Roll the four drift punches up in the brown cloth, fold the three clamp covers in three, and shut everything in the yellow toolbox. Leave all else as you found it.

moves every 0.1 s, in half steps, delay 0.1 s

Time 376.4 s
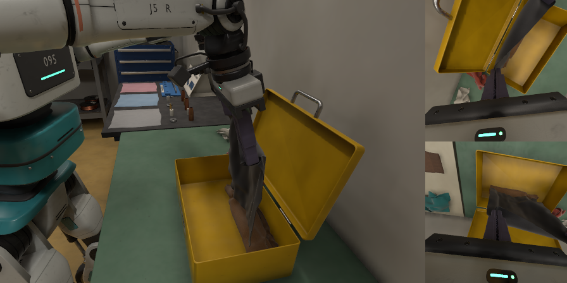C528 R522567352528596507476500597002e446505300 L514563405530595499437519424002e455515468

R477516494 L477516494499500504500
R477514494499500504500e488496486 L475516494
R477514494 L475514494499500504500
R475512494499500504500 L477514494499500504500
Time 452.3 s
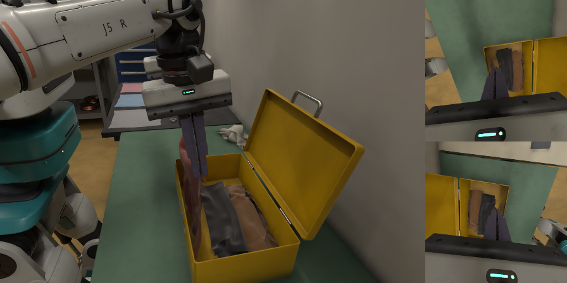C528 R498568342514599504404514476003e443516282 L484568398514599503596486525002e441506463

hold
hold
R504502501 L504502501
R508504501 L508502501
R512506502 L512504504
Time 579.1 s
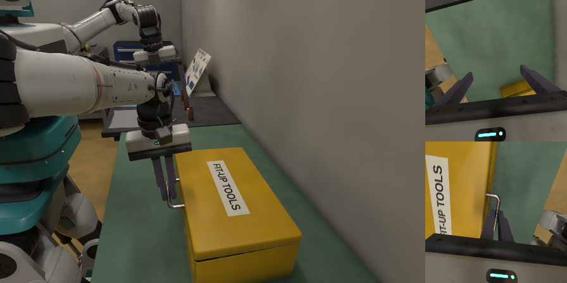C528 R478602365508600502404508475010e454515293 L461573458517598504598482510128e407503518

R498504500
R498506500
R498506500
R498506500
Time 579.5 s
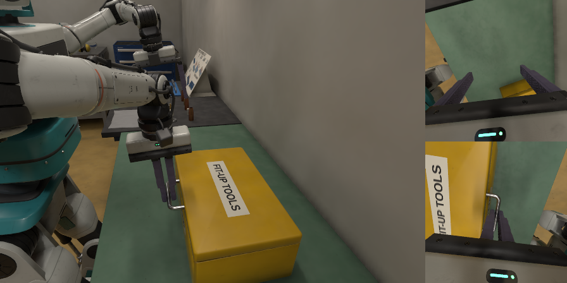C528 R478603365508600502404508475010e454516294 L461573458517598504598482510128e407503518

R498506500
R496508499
R496512499
R500500500500500500500
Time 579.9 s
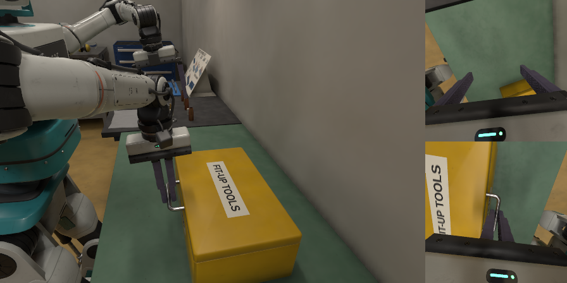C528 R478603365508600502404508475010e454516294 L461572458517598504598482510128e407503518

R498500500500500502500
hold
hold
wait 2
R496500499502502502509
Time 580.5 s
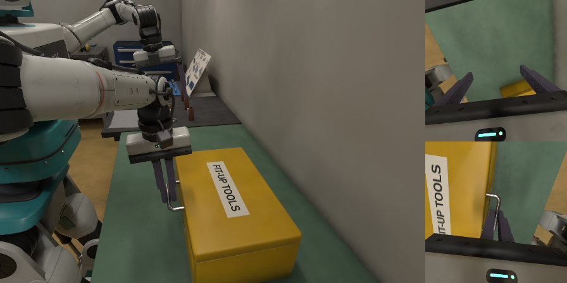C528 R478603365508600502404508475010e455516294 L461572458517598504598482510128e407503518

R496500499501504504510
R496498499499504504507
hold
R498494500
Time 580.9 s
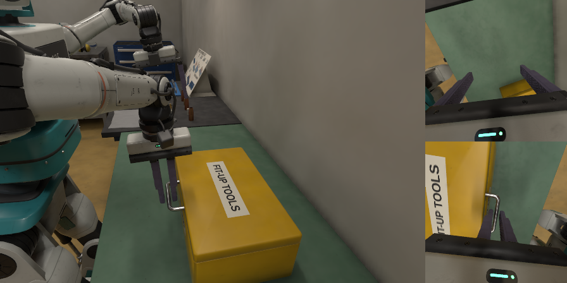C528 R477603365506600501403506476020e455516294 L461572458517598504598482510128e407503518

R500490500
R500486500
R500480500
R498474500
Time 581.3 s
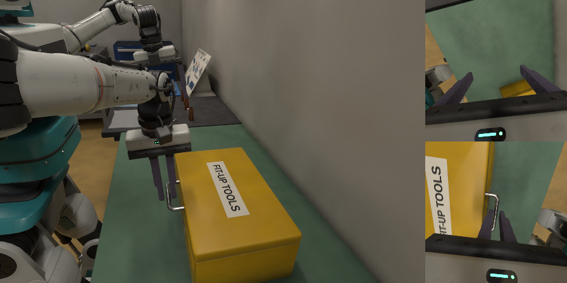C528 R477601365506600501403506476017e454515294 L461572458517598504598482510128e407503518

R498470498
R498468498500500500503
R498464498500500500515
R495458493
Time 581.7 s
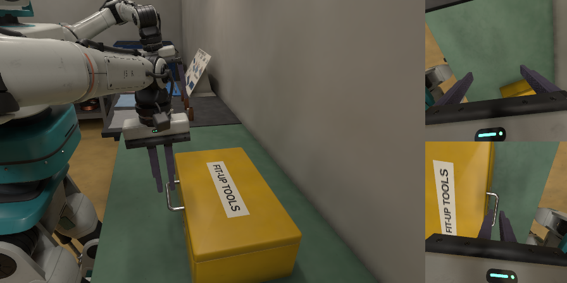C528 R476594365506600502403506477017e453513292 L461572458517598504598482510128e407503518

R494456487500500500538
R493452477e473484476
R492448470500500498525
R491450466
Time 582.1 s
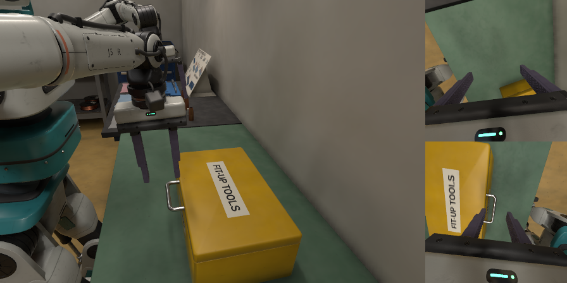C528 R475583361507600502403507477065e448510289 L461572458517598504598482510128e407503518

R489452464500500498524
R488454460
R489458454500500500520
R489462452
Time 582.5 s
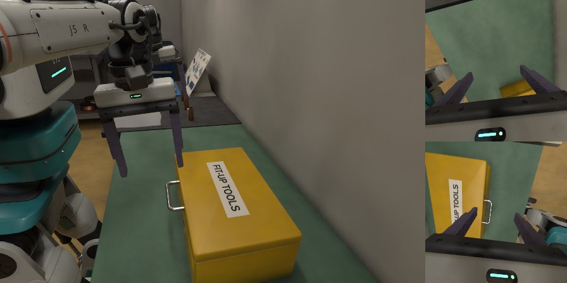C528 R473573352508600503403509476110e440511281 L461573458517598504598482510128e407503518

R489466454500500500510
R490474462
R492482472498500500500
R496492485
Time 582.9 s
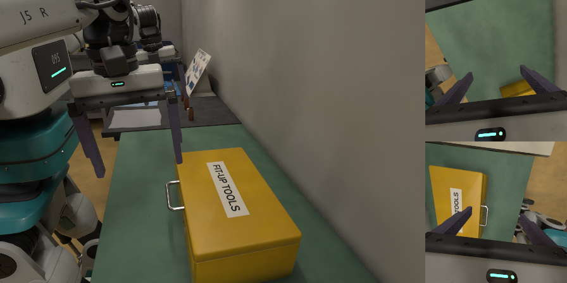C528 R470566343509600503403509476128e433514275 L461572458517598504598482510128e407503518

hold
hold
hold
hold
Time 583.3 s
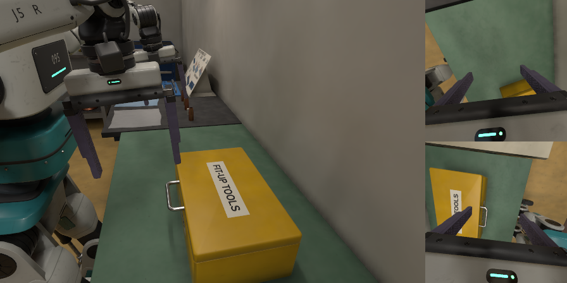C528 R470565342509600503403509476128e432515274 L461572458517598504598482511128e407503518

hold
hold
hold
hold
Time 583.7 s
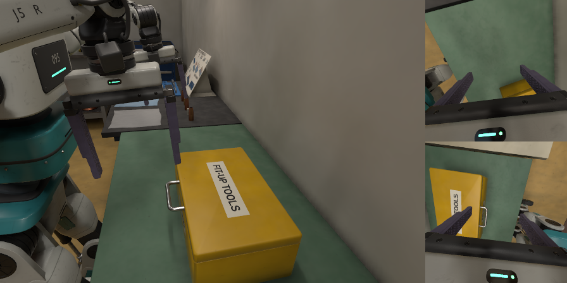C528 R470565342509600503403509476128e432515274 L461572458517598504598482510128e407503518

hold
hold
hold
hold
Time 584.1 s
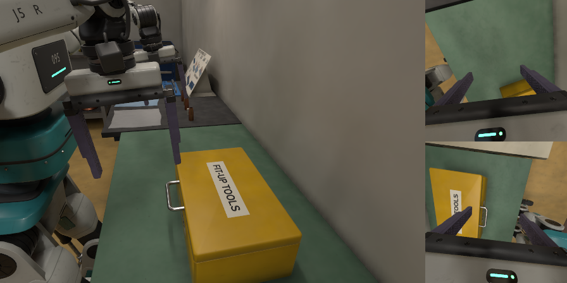C528 R470565342509600503403509476128e432515274 L461572458517598504598482510128e407503518

done
